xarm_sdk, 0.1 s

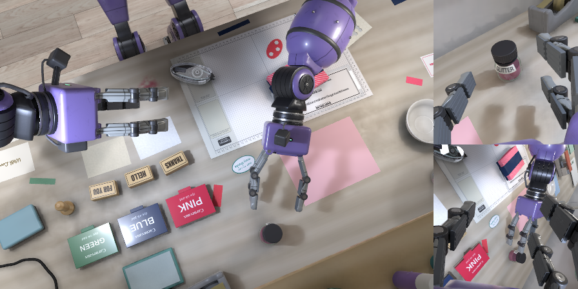R 607 -109 1006, 0 78 -62, 61 49 62, 78. L 835 74 820, 81 -46 -37, -49 -87 0, 84. Camera 880 -83 1651, -24 10 -97, 38 93 0
right.set_servo_cartesian([606.7, -108.8, 1005.9, 134.9, -28.5, 154.9])
right.set_gripper_position(517)
left.set_servo_cartesian([835.1, 73.6, 819.8, 179.9, -68.2, -29.4])
left.set_gripper_position(559)

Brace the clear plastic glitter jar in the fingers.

right.set_servo_cartesian([606.8, -108.7, 1005.7, 134.8, -28.5, 154.9])
left.set_servo_cartesian([841.2, 69.9, 816.8, 179.8, -68.1, -29.3])
left.set_gripper_position(533)
